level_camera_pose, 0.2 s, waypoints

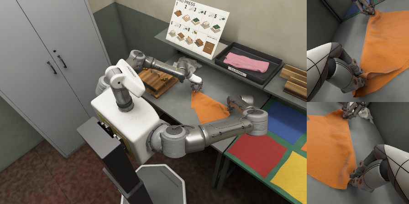R 373 1233 911, 0 100 0, -21 0 98, 0, tips 17 41 135, 27 52 135, 6 51 134, -11 46 60. L 168 1235 1120, -1 100 0, -98 -1 20, 0, tips 16 -37 134, 26 -51 135, 7 -51 135, -11 -47 61. Base. Camera 2050, -10 76 64, 99 14 0
R593808478500600500479500598000t500500500i500500500m500500500r500500500 L542809530499600500402499520000t500500500i500500500m500500500r500500500 B500500500

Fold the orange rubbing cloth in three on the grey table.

R593808478500600499479500598000t502522492i496490496m500493496r500499501 L542809530499600500402499520024t499510499i500477502m500480500r500502507
